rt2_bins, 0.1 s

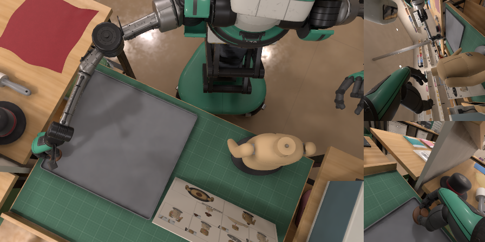R 560 -720 76, 21 1 -98, 4 -100 0, 17, tips 16 29 124, 23 58 125, 7 64 125, -10 40 59, -21 40 54. L 409 259 334, 92 -26 -28, 18 95 -26, 46, tips 15 -17 125, 24 -77 126, 6 -78 125, -10 -40 66, -21 -39 60. Base. Camera 642 -234 1187, -20 0 -98, -3 100 0

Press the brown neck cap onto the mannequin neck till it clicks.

0 128 128 129 128 128 128 249 128 128 128 128 128 128 128 128 128 128 128 128 128 128 128 128 128 128 128 128 128 133 128 128 128 128 128 128 128 128 128 128 128 128 128 128 128 128 128 128
